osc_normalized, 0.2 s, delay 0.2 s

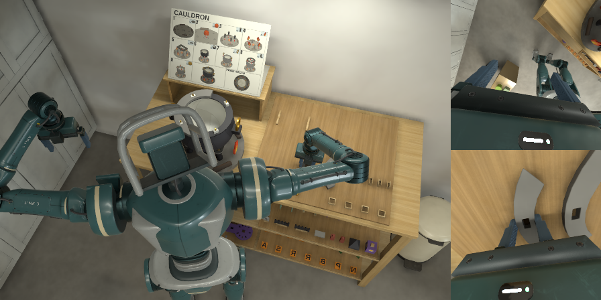R 347 -489 23, 0 0 -100, -39 -92 0, 36. L 299 364 403, 0 0 -100, 0 -100 0, 110. Base. Camera -483 -111 1469, 55 -3 -84, -10 -99 -4

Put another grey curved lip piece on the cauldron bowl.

[0.046, 0.078, 0.215, 0.000, -0.002, 0.084, 1.00, 0.000, 0.000, 0.000, 0.000, 0.000, 0.000, -1.00, 0.000, 0.000, 0.000]
